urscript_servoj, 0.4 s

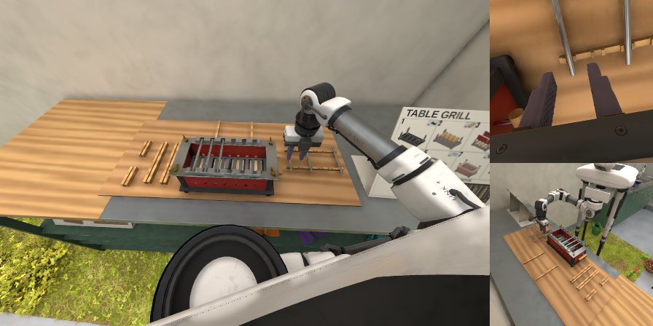R joints 103 95 -82 117 -82 95 -146, 551 -298 83, 0 0 -100, -32 -95 0, 34. Torso joints 611. Base. Head -16 53. Camera 241 -20 535, 58 -17 -80, -28 -96 0
servoj([1.7892, 1.6634, -1.4253, 2.0402, -1.4252, 1.6602, -2.5558])
rq_move(176)
set_torso([0.611])
set_base([0.000, 0.000, 0.0000])
set_head([-0.2804, 0.9214])

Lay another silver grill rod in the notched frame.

servoj([1.7443, 1.6070, -1.5269, 2.0043, -1.5230, 1.5977, -2.5588])
rq_move(199)
set_head([-0.2783, 0.9200])
